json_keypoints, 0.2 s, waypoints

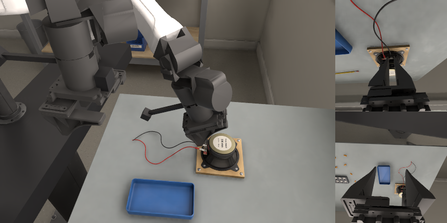R 259 -98 1019, 0 -3 -100, -4 100 -3, 75. L 492 27 848, 43 3 -90, -12 99 -2, 13. Camera 516 -370 1359, -18 68 -71, 97 23 -2
{"right": {"points": [259.3, -94.8, 1139.3, 261.0, -145.9, 1020.8, 257.3, -51.0, 1017.9]}, "left": {"points": [440.5, 23.2, 956.4, 490.5, 43.4, 847.9, 494.4, 10.8, 848.6]}}

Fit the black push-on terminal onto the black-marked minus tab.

{"left": {"points": [422.6, 20.9, 983.5, 473.0, 41.0, 875.2, 476.7, 8.4, 875.9]}}
